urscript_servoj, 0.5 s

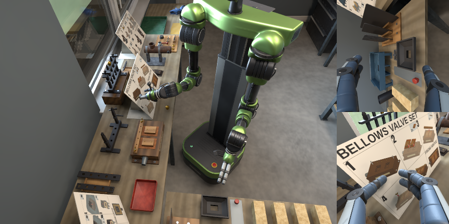R joints -17 -12 134 -58 -79 164, 413 -338 201, 2 -86 -51, -100 3 -8, 25, tips 0 -22 145, 12 21 147, -12 21 147. L joints 21 -15 131 4 -100 3, 469 359 93, 78 28 -56, -50 -27 -83, 126, tips 0 75 145, 12 -74 147, -12 -74 147. Torso joints 591. Base. Camera 942 551 1214, -40 -50 -77, -73 68 -6
servoj([-0.2895, -0.2102, 2.3469, -1.0132, -1.3832, 2.8707]) # right
rq_move(204) # right
set_thumb([0.000, -0.022, 0.145]) # right
set_index([0.012, 0.021, 0.147]) # right
set_middle([-0.012, 0.021, 0.147]) # right
servoj([0.3634, -0.2538, 2.2809, 0.0619, -1.7461, 0.0555]) # left
rq_move(0) # left
set_thumb([0.000, 0.075, 0.145]) # left
set_index([0.012, -0.074, 0.147]) # left
set_middle([-0.012, -0.074, 0.147]) # left
set_torso([0.591])
set_base([0.000, 0.000, 0.0000])

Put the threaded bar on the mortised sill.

servoj([0.0472, -0.3394, 2.4302, -1.0945, -1.4812, 2.9065]) # right
set_base([0.000, 0.000, 0.0003])
